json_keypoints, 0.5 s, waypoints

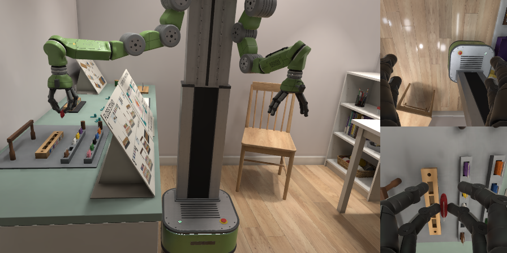R 276 -667 144, -4 0 -100, -3 100 1, 40, tips 18 -28 146, 18 28 146, -18 12 148, -18 -12 148. L 352 293 182, 0 0 -100, 0 -100 0, 126, tips 18 74 147, 18 -74 147, -18 -74 147, -18 74 147. Base. Camera 1485 -259 502, -94 11 -33, 9 99 6
{"right": {"points": [280.5, -667.6, 264.0, 277.0, -697.0, 143.9, 274.9, -637.2, 144.2], "thumb": [18.4, -28.0, 146.3], "index": [18.4, 27.8, 146.5], "middle": [-18.4, 11.8, 147.6], "ring": [-18.4, -11.9, 147.6]}, "left": {"points": [352.4, 293.2, 301.9, 352.3, 220.4, 181.8, 352.4, 366.5, 182.1], "thumb": [18.4, 74.0, 146.6], "index": [18.4, -74.1, 146.5], "middle": [-18.4, -74.1, 146.5], "ring": [-18.4, 74.1, 146.5]}, "base": [0.0, 0.0, 0.000]}

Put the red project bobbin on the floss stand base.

{"right": {"points": [123.0, -748.3, 310.0, 111.4, -778.0, 190.4, 110.5, -717.8, 190.8], "thumb": [18.4, -28.2, 146.3], "index": [18.4, 28.1, 146.5], "middle": [-18.4, -1.7, 142.4], "ring": [-18.4, 1.7, 142.4]}, "left": {"points": [352.1, 293.2, 302.0, 352.1, 220.3, 181.9, 352.2, 366.4, 182.1]}, "base": [0.0, -0.1, 0.000]}
